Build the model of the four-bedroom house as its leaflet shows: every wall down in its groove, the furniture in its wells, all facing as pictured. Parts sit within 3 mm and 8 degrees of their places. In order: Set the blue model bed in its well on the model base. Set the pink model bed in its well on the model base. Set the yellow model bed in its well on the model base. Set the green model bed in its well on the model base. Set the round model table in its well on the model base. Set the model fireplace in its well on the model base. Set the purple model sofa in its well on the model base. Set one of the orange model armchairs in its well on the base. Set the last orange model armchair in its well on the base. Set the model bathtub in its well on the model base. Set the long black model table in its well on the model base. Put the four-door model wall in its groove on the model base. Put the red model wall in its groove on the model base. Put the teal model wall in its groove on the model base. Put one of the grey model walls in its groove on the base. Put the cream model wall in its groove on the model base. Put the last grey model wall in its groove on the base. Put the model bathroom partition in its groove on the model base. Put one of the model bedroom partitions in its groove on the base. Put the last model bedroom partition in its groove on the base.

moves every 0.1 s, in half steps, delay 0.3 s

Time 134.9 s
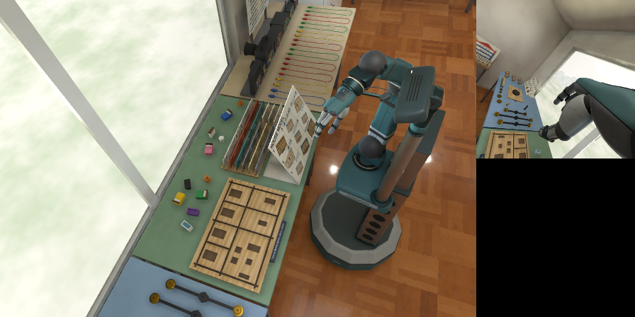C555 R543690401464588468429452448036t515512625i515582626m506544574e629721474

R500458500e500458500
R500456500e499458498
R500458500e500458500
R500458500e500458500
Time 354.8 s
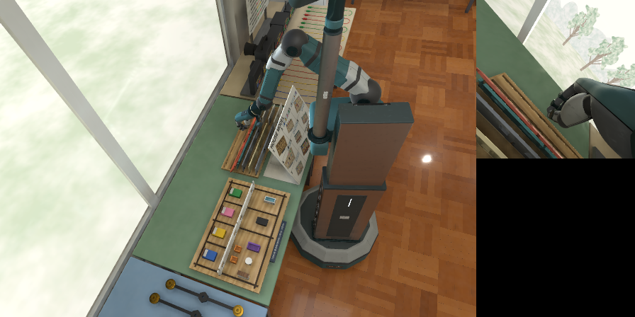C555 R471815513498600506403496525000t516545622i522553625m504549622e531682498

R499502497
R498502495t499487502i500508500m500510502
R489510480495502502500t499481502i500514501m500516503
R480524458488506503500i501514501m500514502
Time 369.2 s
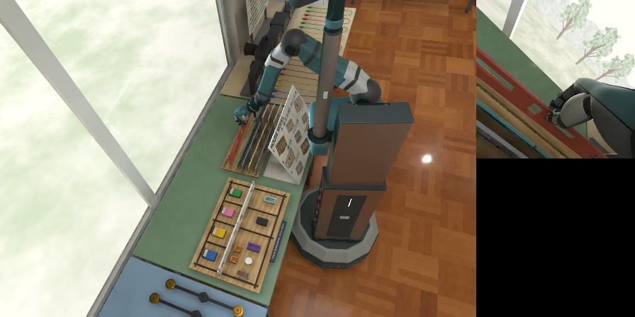C555 R469817525498600504407497536000t516539624i523553626m504555625e531685503

R502448501
R502444501
R500456500
R500474500
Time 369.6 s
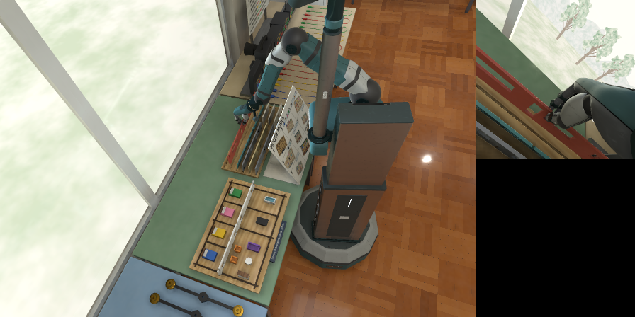C555 R468813526498600504407496536000t516539624i523553626m504555625e532683502

R500490500
hold
hold
hold
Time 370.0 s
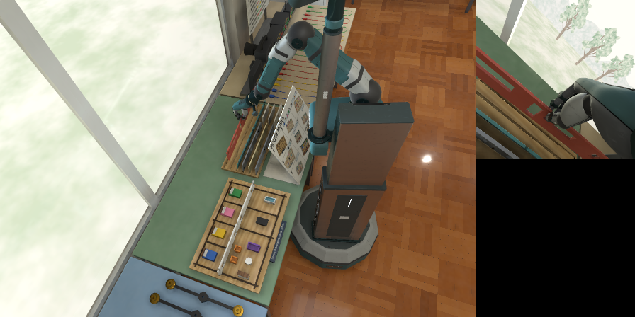C555 R469806525498600504407496536000t516539624i523553626m504555625e537677500

B498500500
B493500502
B485500504
B476500506
B467500507
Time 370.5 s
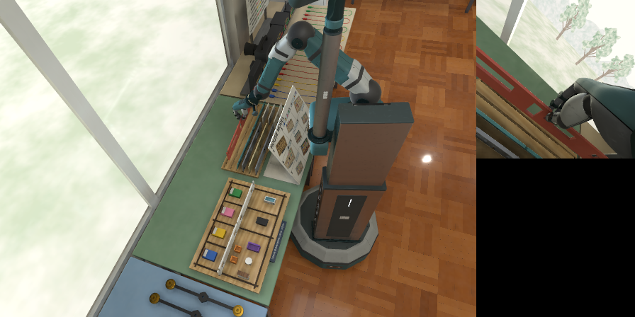C555 R469806525498600503407497536000t516539624i523553626m504555625e537676500

B460500509
B454499512
B448499513
B442499513
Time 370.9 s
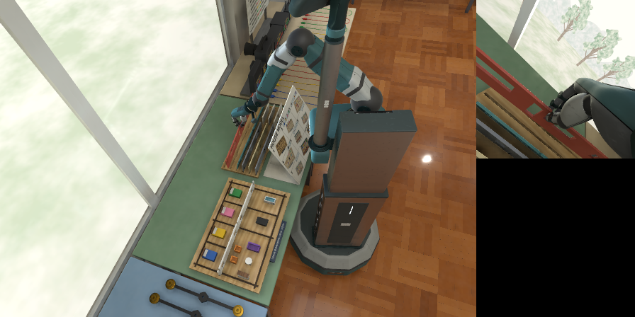C555 R466806512498600503406497534000t516539624i523553626m504555625e535676490

B437499513
B433499515
B430499515
B429499516
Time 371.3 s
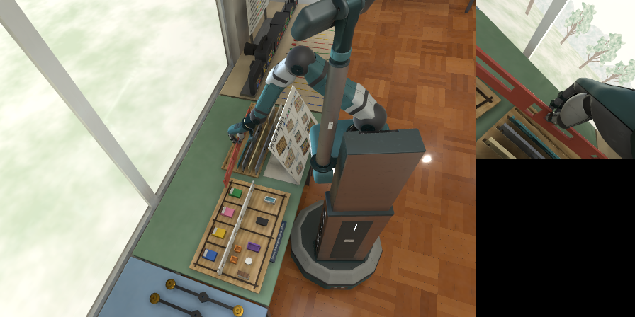C555 R463806483498600503405497530000t516539624i523553626m504555625e532676466

B428499517
B428499517
B429499517
B431499516
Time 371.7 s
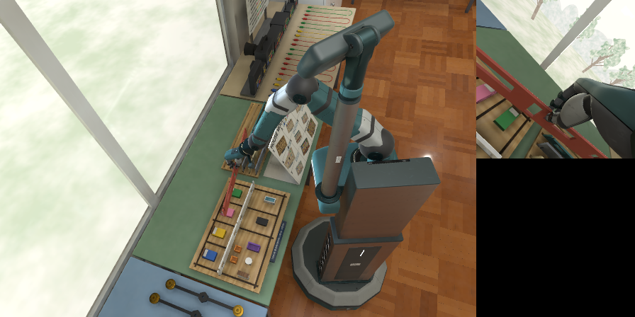C555 R459806447497600503403497526000t516539624i523553626m504555625e530676434

B433499515
B438499514
B443499513
B449499511
